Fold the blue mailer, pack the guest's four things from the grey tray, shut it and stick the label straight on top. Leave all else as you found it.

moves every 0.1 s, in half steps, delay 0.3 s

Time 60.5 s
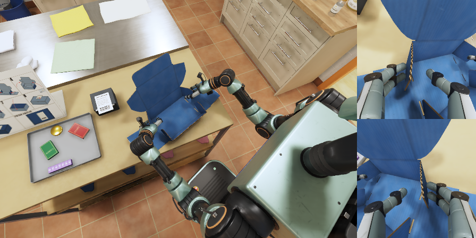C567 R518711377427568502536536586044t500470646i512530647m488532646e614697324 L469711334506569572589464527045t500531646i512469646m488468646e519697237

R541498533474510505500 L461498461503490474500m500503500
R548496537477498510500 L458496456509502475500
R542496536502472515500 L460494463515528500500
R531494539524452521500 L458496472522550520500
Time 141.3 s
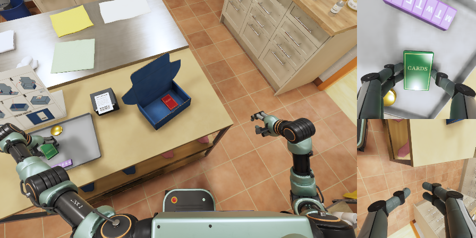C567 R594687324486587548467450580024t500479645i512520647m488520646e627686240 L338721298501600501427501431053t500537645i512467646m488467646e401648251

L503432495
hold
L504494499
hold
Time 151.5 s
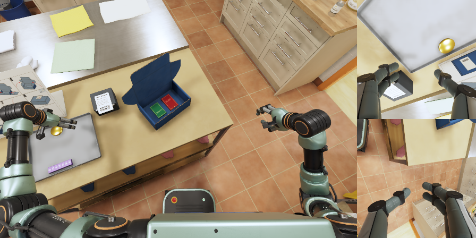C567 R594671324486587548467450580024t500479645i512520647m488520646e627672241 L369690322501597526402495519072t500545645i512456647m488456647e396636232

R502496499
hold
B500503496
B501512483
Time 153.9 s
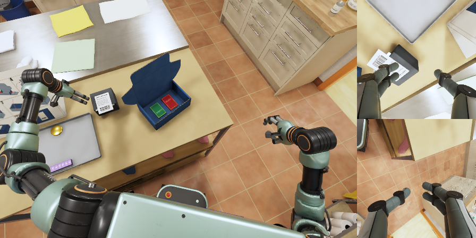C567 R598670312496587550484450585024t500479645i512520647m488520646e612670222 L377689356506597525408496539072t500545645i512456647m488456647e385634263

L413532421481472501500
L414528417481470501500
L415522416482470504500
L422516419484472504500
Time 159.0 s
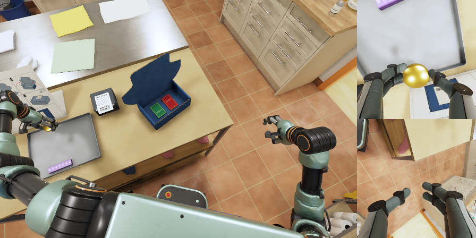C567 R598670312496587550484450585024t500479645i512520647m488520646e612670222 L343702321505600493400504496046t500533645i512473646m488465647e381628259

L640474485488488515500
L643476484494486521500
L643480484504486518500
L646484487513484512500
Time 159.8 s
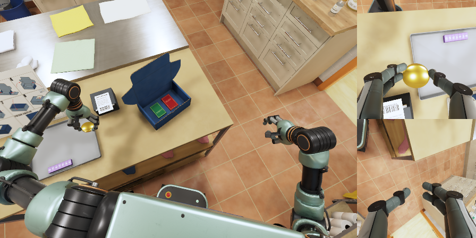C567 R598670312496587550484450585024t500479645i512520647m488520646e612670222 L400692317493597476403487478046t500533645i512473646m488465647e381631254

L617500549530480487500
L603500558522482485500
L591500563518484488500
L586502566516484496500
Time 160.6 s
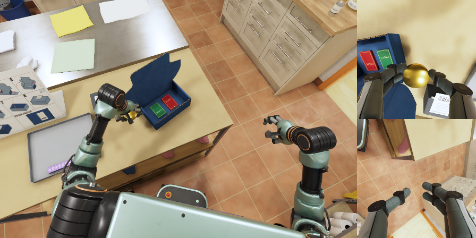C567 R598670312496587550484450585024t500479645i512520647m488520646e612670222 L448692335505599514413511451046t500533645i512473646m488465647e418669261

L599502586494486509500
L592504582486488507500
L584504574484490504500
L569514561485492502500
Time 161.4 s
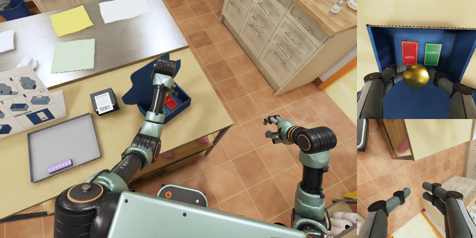C567 R598671312496587550484450585024t500479645i512520647m488520646e612670222 L487694367493599510423501436046t500533645i512473646m488465647e473660287

L493574496
L493544496
L497518497
hold
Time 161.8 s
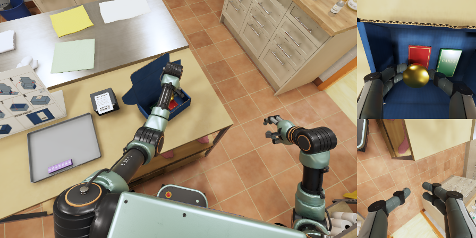C567 R598671312496587550484450585024t500479645i512520647m488520646e613670222 L491711371492599507424499434046t500533645i512473646m488465647e475657290

hold
hold
hold
L496500499
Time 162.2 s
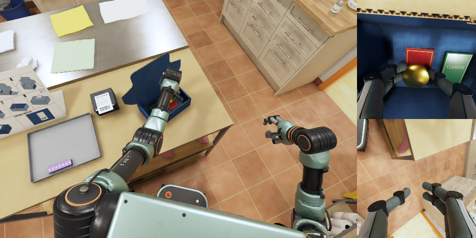C567 R598671312496587550484450585024t500479645i512520647m488520646e613670222 L491717371492599507425499434046t500533645i512473646m488465647e474657290

L494500498
L492498498
hold
hold
L499498498
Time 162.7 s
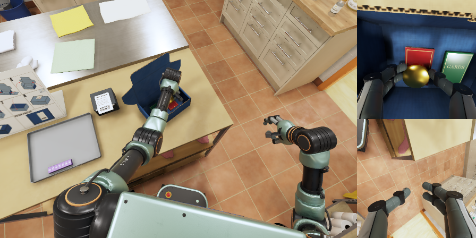C567 R598671312496587550484450585024t500479645i512520647m488520646e613670222 L490718371493599507425499434046t500533645i512473646m488465647e474657290

Lt500491498m500511498
Lt500496500i500501500m500505500
L499496498t500501500i500499500m500499500
L499494498t500502500i500498500m500498500
L499494498t500503500i500497500m500497500
L499486498t500504500i500494500m500496500
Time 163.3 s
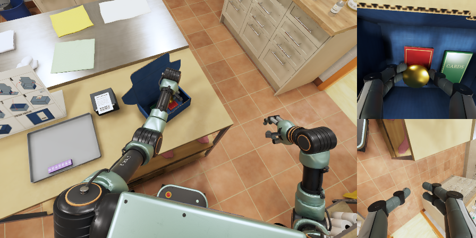C567 R598671312496587550484450585024t500479645i512520647m488520646e613670222 L490718371492599507425499434047t500533645i512473646m488465647e473658290

L499474498t500507500i500489501m500495500
L499442498m500497500
L499406498i500493501
L505388503505490495500i500496500
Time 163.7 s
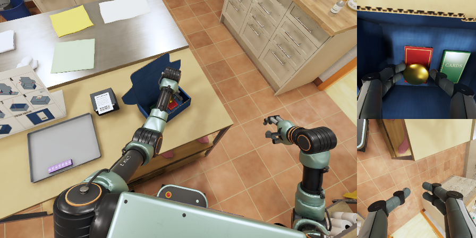C567 R598671312496587550484450585024t500479645i512520647m488520646e613670222 L490716371493599508425499434054t500537645i512469646m488462647e473658290

L512390509513476489500
L520394518521458476500
L526398526528442466500
L526394526530432458500
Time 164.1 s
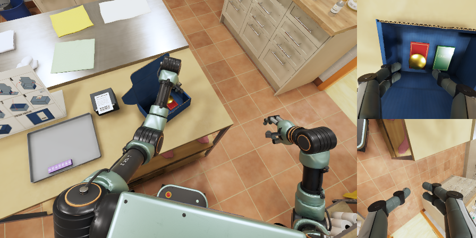C567 R598671312496587550484450585024t500479645i512520647m488520646e613670222 L491697372495599510428503430064t500541645i512460647m488460647e474657290

L528388520529430452500
L527386509526434449500
L524384502523436444500
L520380493519440437500
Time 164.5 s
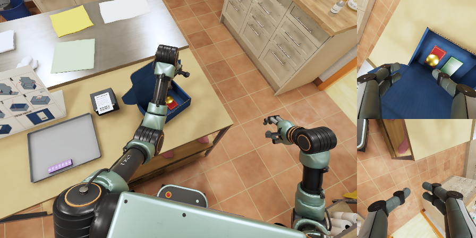C567 R598671312496587550484450585024t500479645i512520647m488520646e613670222 L497674378511594531468533411065t500541645i512459647m488460647e475656291

L516380486515444434500
L512374476513448429500
L509378467511452428500
L498408462502454430500
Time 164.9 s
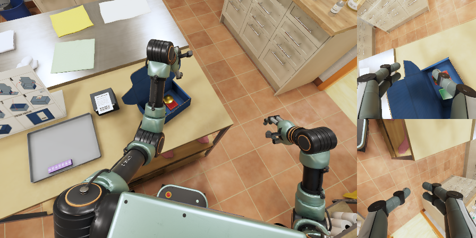C567 R598671312496587550484450585024t500479645i512520647m488520646e613670222 L503649378529579554526548416065t500541645i512459647m488460647e475657290

L483454462491456433500
L459522468474454441500
L438586475461450452500
L427622472453448457500
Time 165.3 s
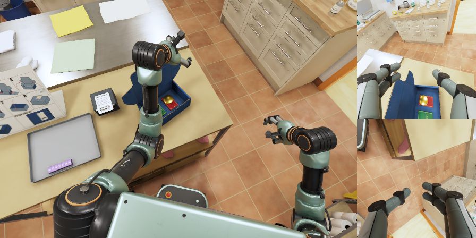C567 R598671312496587550484450585024t500479645i512520647m488520646e613670222 L504627372542559570572525436065t500542645i512459647m488460647e475658288

L427622464453448459500
L425620453452444461500
L429612446454442463500
L430610436453440465500
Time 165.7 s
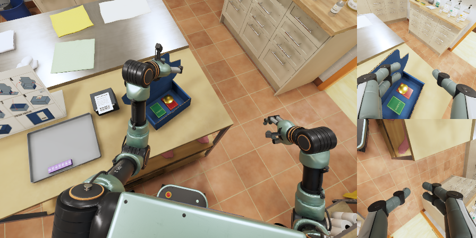C567 R598671312496587550484450585024t500479645i512520647m488520646e613670222 L492645366537564567592481466065t500542645i512459647m488460647e461668280

L431606430453438467500
L432602420452436469500
L435594417456436472500
L456562439470454482500
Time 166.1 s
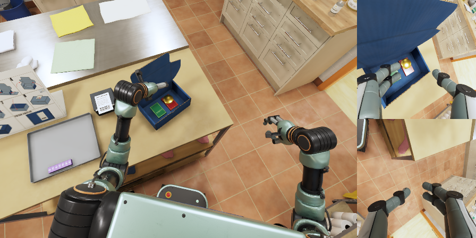C567 R598670312496587550484450585024t500479645i512520647m488520646e613670222 L477670354529576558587454517065t500542645i512459647m488460647e441675265

L482524473
L499502496496496499500
L502498501
hold
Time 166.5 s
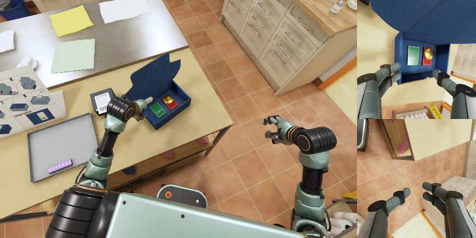C567 R598670311496587550484450585024t500479645i512520647m488520646e612670222 L465686340523585546564451559065t500542645i512459647m488460647e422675251

hold
hold
B500498503
B500488513
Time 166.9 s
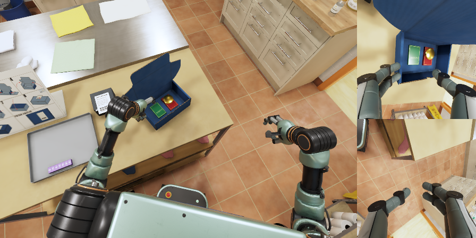C567 R598671312496587550484450585024t500479645i512520647m488520646e612670222 L466687340523586546564451559065t500542645i512459647m488460647e422674251

B500473530
B501457546
B501447557
B502441562
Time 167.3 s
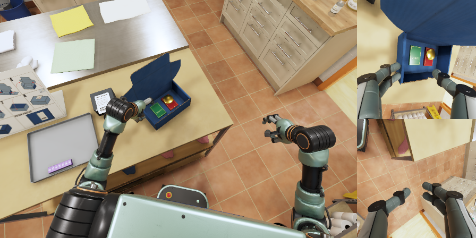C567 R597670313495587549482451585024t500479645i512520647m488520646e614670223 L464687339522586546562451561065t500542645i512459647m488460647e423674249

B502442562
B502449556
B501460546
B500477528
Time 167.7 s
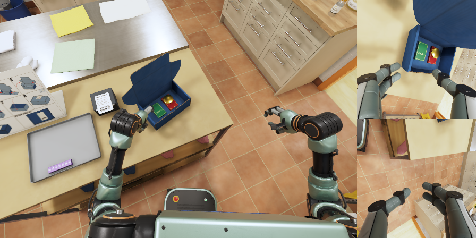C567 R602671323487587548468450581024t500479645i512520647m488520646e631669236 L467686326514586549552451570065t500542645i512459647m488460647e439675233

hold
hold
hold
hold
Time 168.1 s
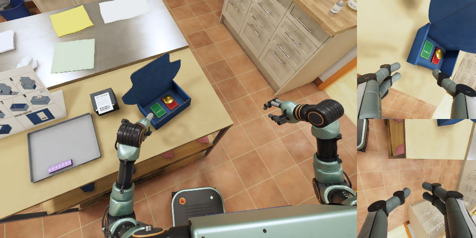C567 R603671332481587546459450577024t500479645i512520647m488520646e642670250 L468686319508586550543452576065t500542645i512459647m488460647e452674220

hold
hold
hold
hold
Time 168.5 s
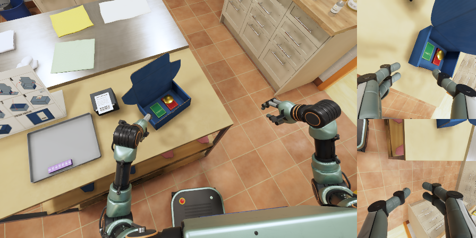C567 R601670331481587546459450577024t500479645i512520647m488520646e642670250 L466687318508586550543451576065t500542645i512459647m488460647e452674220

hold
L445518498485494500500
L393534499470488503500
L363526495465482501500
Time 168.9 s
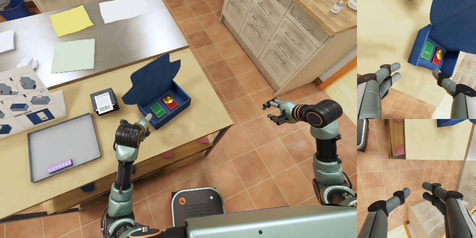C567 R602671331481587546459450577024t500479645i512520647m488520646e642670250 L467686319508586550543451576065t500542645i512459647m488460647e453674220

L359508486467478500500
L354498474469476500500
L356496464473474499500
L362496458477472500500
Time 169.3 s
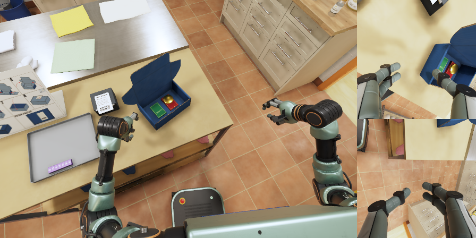C567 R602671331481587546459450577024t500479645i512520647m488520646e642670250 L445692318504594533536468588065t500542645i512459647m488460647e439666224

L362496451480470499500
L367498448484468500500
L370500443486468498500
L374510438488466499500
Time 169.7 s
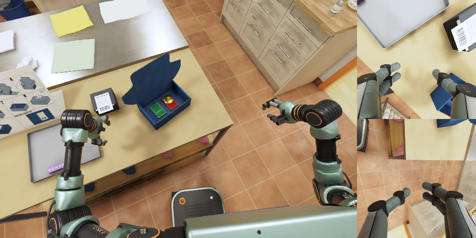C567 R602670331481587546459450577024t500479645i512520647m488520646e642670250 L415692310500599515517486597065t500542645i512459647m488460647e424651224

L377520432490464499500
L383532428492464500500
L384538422494464500500
L388542417496462499500
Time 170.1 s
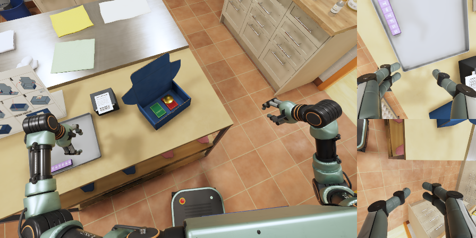C567 R601670331481587546459450577024t500479645i512520647m488520646e642670250 L387693298500600504493496600065t500542645i512459647m488460647e416639221

L399538420498464499500
L439524449499476502500
L480508480
hold
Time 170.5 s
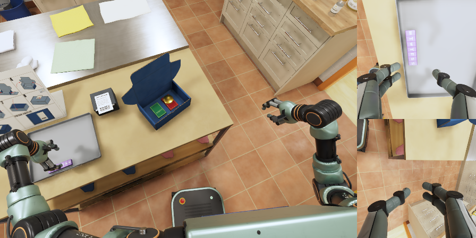C567 R601670331481587546459450577024t500479645i512520647m488520646e642670250 L362702282501600500466500594065t500542645i512459647m488460647e414635221

L504496499
Lt500496500i500504500m500504500
Lt500493500i500507500m500506500
Lt500496500i500503500m500503500
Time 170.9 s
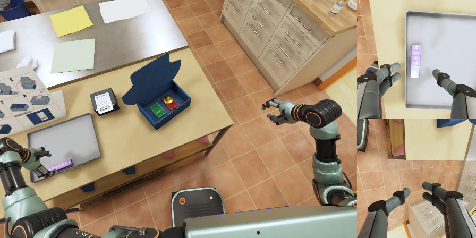C567 R601670331481587546459450577024t500479645i512520647m488520646e642670250 L357704278500600500460500591065t500542645i512459647m488460647e414635223

Lt500498500i500503500m500503500
Lt500495500i500505500m500505500
hold
Lt500495500i500505500m500505500
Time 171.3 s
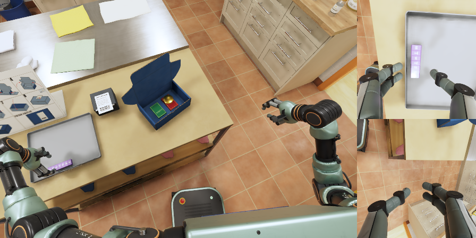C567 R601670331481587546459450577024t500479645i512520647m488520646e642670250 L357704278500600500460500592056t500537645i512464647m488464647e414635223

Lt500497499m500503499
Lt500493499i500506499m500507499
Lt500499500i500501500m500501500
hold
Lt500503501
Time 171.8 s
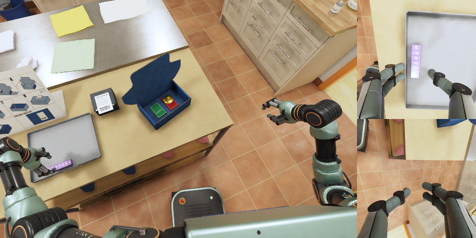C567 R601670331481587546459450577024t500479645i512520647m488520646e642670250 L357704278500600500460500592046t500532645i512469647m488469647e414635223

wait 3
L504496499
L507496498
hold
hold
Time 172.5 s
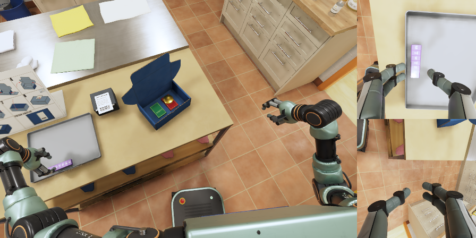C567 R601670331481587546459450577024t500479645i512520647m488520646e642670250 L357704278500600500460500592044t500531646i512470647m488470647e414635223

L498520516509500504500
L492544531518500509500
L494552531519500507500
L495542519513500505500
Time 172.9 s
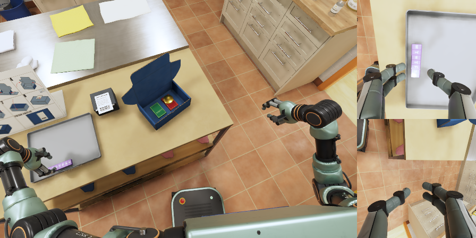C567 R601670331481587546459450577024t500479645i512520647m488520646e642670250 L357704278500600501460499592044t500531646i512470647m488470647e414635222

L498532508
L502526501
L502512501
L502504501
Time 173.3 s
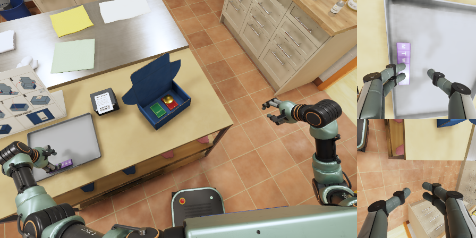C567 R601670331481587546459450577024t500479645i512520647m488520646e642670250 L356715284495599512460487591044t500531646i512470647m488470647e416639225

L498502506
L495502513
L492502516
L494500515
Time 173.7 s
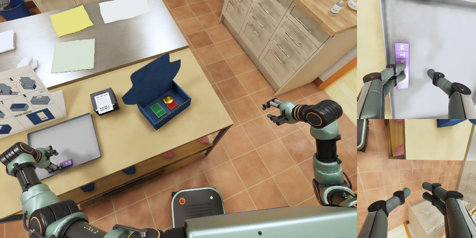C567 R602670331481587546459450577024t500479645i512520647m488520646e642670250 L355717284495599512460487591044t500531646i512470646m488470646e418641227

L500486506
L506468493496500499500
L511448474487500495500
L516442461480500491500
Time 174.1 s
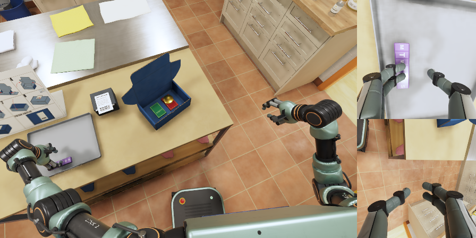C567 R602671331481587546459450577024t500479645i512520647m488520646e642670250 L354717288495599512460487591044t500531646i512470646m488470647e419640234

L514456469485500494500
L510480486493500496500
L505494495
hold
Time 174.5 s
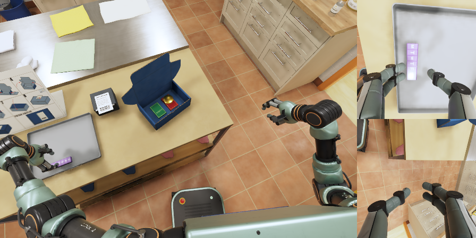C567 R601670331481587546459450577024t500479645i512520647m488520646e642670250 L356707282499600502460498592044t500531646i512470647m488470647e417638230

hold
hold
L502532494498500501500i500501500m500501500
L500566492
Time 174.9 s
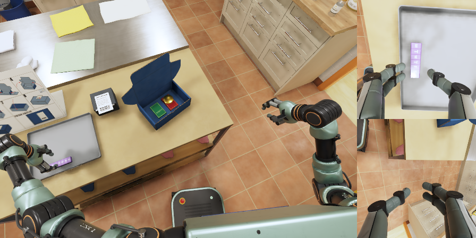C567 R601670331481587546459450577024t500479645i512520647m488520646e642670250 L357706282500600500460500592044t500531646i512470647m488470647e416637229

L503578495498500499500
L502558499
L502534499
hold
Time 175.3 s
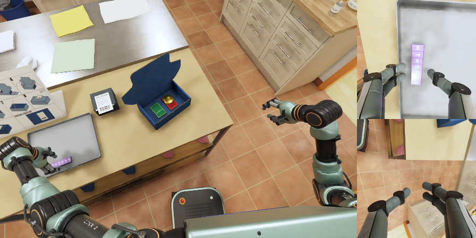C567 R602670331481587546459450577024t500479645i512520647m488520646e642670250 L356715280500600499460501592044t500531646i512470647m488470647e418639233

L503504495
hold
Lt500496500i500504500m500504500
Lt500488500i500512500m500512500
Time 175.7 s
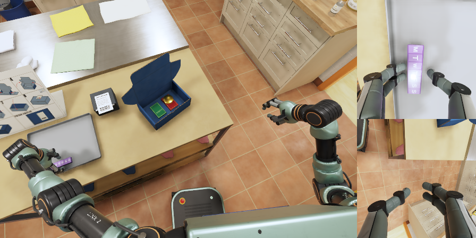C567 R602671331481587546459450577024t500479645i512520647m488520646e642670250 L357721281500600499460501592042t500531645i512471646m488471647e420639240

hold
Lt500488500i500511500m500511500
Lt500499500i500501500m500501500
Lt500495498i500503498m500503498
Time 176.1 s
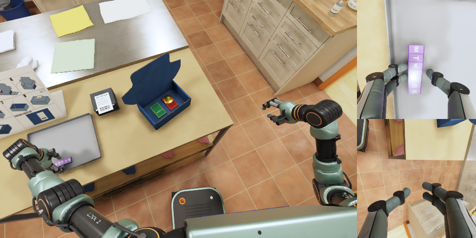C567 R602671331481587546459450577024t500479645i512520647m488520646e642670250 L356721281500600499460501592032t500526646i512477647m488477647e420639240

Lt500491496i500506497m500506497
Lt500487496i500508497m500508497
Lt500488496
hold
hold
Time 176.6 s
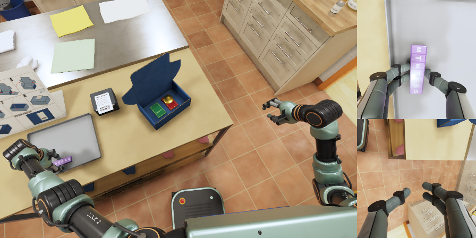C567 R602670331481587546459450577024t500479645i512520647m488520646e642670250 L356721281500600500460500592026t500524646i512480646m488480646e420639240

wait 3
L503500495
L503492495
L503474495
L501438496
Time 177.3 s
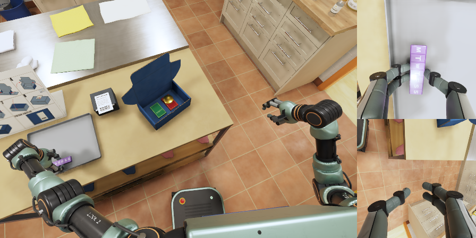C567 R602670331481587546459450577024t500479645i512520647m488520646e642670250 L356721281500600499460501592025t500523645i512480646m488480646e420639240

L503414497
L505436497
L505472497
hold
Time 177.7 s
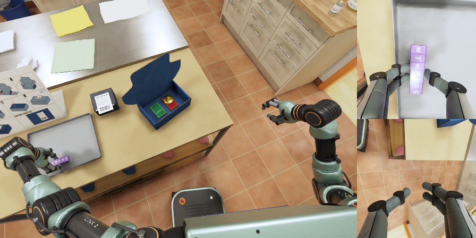C567 R601670331481587546459450577024t500479645i512520647m488520646e642670250 L356713281500600499460501592025t500523645i512480646m488480646e419639235

L502498499
hold
hold
hold
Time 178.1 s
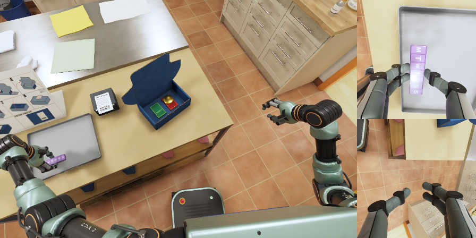C567 R602670331481587546459450577024t500479645i512520647m488520646e642670250 L357708281500600499460501592025t500523645i512480646m488480646e417637230

hold
L522464512502518501500
L547436527502538501500
L578436533501556502500
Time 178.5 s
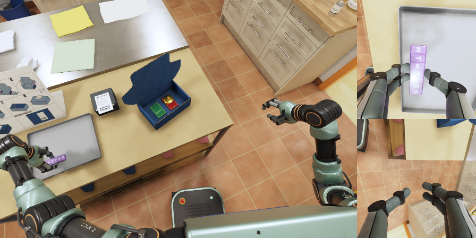C567 R601670331481587546459450577024t500479645i512520647m488520646e642670250 L357708280500600499460501592025t500523645i512480646m488480646e416637230

L604452536503568503500
L624464539503572503500
L629468542502566501500
L632472547502562501500
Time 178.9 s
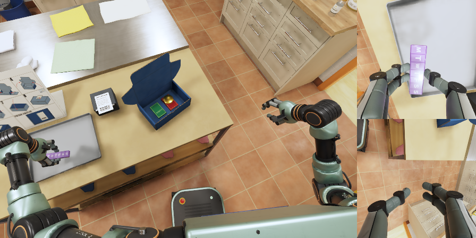C567 R601670331481587546459450577024t500479645i512520647m488520646e642670250 L368697286498600500489500599025t500523645i512480646m488480646e414635222

L632476549503556503500
L633484554503550503500
L632488557505542505500
L630494563508534508500
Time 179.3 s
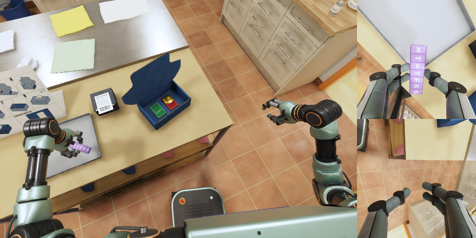C567 R602670331481587546459450577024t500479645i512520647m488520646e642670250 L394692296496600502535499594025t500523645i512480646m488480646e413634216

L627496567512524511500
L622500571514514508500
L616500578514506502500
L612502583510504501500
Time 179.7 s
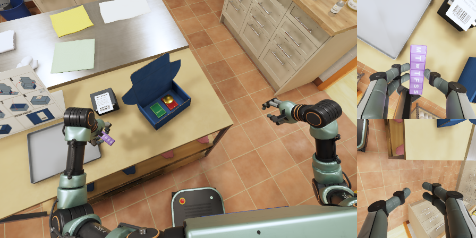C567 R601670331481587546459450577024t500479645i512520647m488520646e642670250 L421690308493599508560498580025t500523645i512480646m488480646e425652225

L608504586505504503500
L605506590500506506500
L604506592497508510500
L604508592496514509500
